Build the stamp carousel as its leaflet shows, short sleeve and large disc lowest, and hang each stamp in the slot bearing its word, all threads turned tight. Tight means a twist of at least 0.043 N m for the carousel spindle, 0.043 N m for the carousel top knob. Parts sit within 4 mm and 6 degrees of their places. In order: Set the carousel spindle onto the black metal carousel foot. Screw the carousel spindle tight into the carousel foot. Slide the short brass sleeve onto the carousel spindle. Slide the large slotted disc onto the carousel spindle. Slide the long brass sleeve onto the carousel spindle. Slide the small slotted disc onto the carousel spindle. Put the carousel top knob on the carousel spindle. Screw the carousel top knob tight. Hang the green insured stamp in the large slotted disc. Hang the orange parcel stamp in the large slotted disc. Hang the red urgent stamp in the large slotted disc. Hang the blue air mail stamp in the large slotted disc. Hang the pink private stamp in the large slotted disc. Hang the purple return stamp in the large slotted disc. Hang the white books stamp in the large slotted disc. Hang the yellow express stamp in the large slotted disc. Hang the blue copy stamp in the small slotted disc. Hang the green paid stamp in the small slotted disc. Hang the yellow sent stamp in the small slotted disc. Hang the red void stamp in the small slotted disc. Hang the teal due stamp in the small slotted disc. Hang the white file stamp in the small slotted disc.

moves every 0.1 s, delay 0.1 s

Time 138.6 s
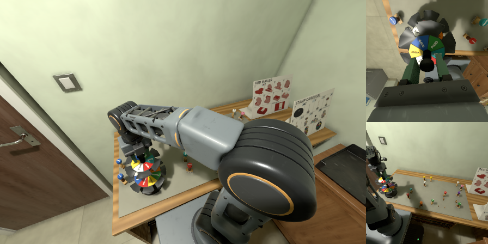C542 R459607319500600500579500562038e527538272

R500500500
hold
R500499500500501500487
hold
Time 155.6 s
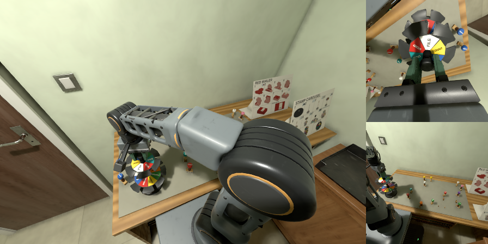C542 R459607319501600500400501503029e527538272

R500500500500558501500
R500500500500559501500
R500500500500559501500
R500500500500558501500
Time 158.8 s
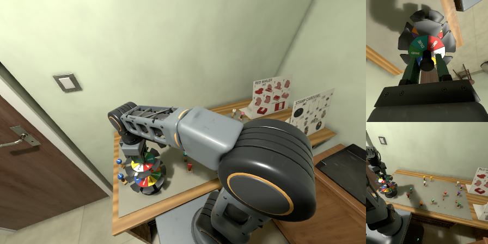C542 R459607319500600500512500401038e527538272

hold
hold
R500500500499501500488
hold
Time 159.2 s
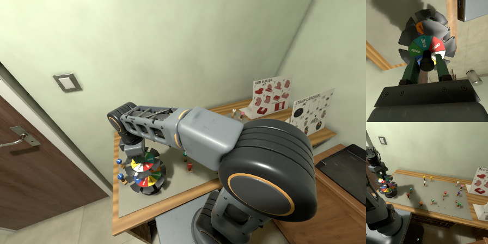C542 R459607319500600501524501403038e527538272

R500500500500500500500
hold
hold
hold
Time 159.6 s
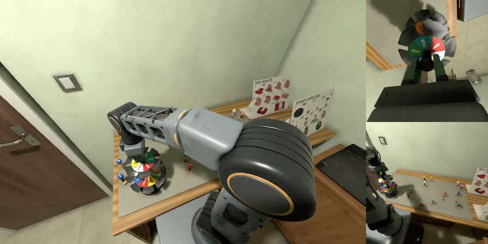C542 R459607319500600500524500403029e527538272

R500500500500502500500
R500500500500517500500
R500500500500536500500
R500500500500546500500
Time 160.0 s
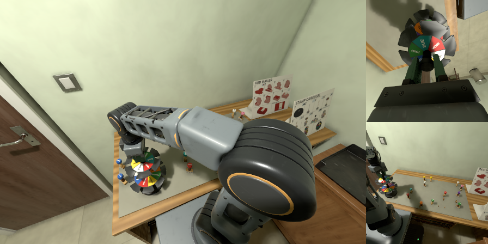C542 R459607319500600500513500401029e527538272

R500500500500549501500
R500500500500549501500
R500500500499549500500
R500500500499549500500
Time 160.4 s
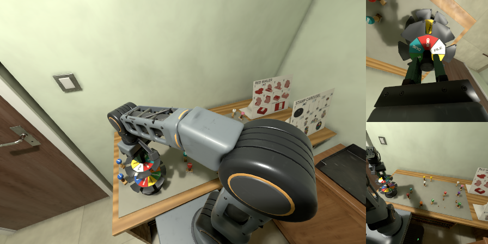C542 R459607319500600501444501417029e527538272

R500500500500549501500
R500500500500549501500
R500500500499549501500
R500500500499549501500
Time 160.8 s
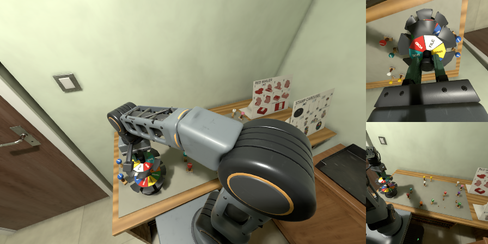C542 R459607319500600501402501478029e527538272

R500500500500548501500
R500500500500540500500
R500500500500529500500
R500500500500524501500
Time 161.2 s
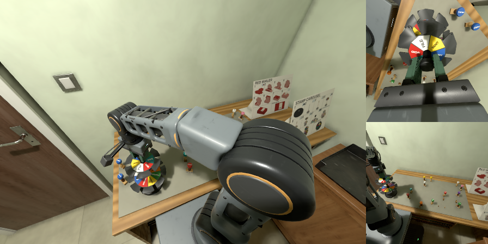C542 R459607319501600500411501545029e527538272

R500500500500522501500
R500500500500522500500
R500500500500523500500
R500500500500523500500
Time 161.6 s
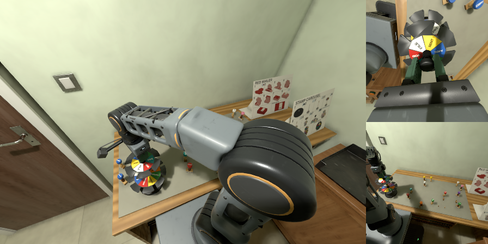C542 R459607319500600500432500573029e527538272

R500500500500522500500
R500500500500514500500
R500500500500505500500
hold
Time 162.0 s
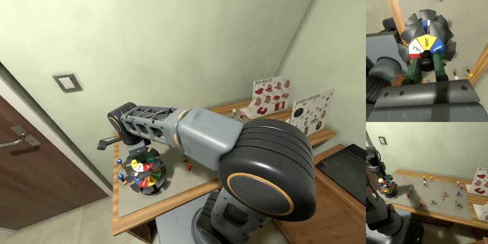C542 R459607319500600500456500590029e527538272

hold
R500500500500501500515
hold
hold
hold
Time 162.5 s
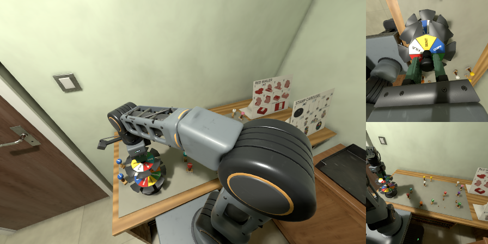C542 R459607319500600500457500590029e527538272

hold
hold
hold
hold
R500495500
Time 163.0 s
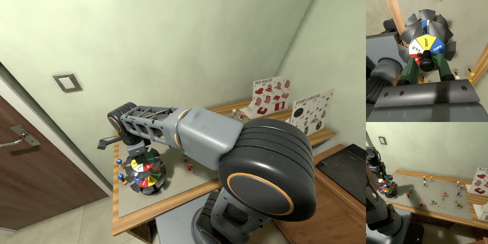C542 R459607319500600500457500590044e527538272

R500489500
R501482500
R503478501499500500494
R510481504499502502500
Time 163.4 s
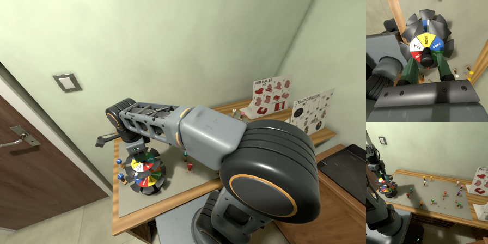C542 R459603319500600500457500590044e528538271

R520488507499504504500
R534499511498507506500
R545508516497509507500
R552513519497511509500
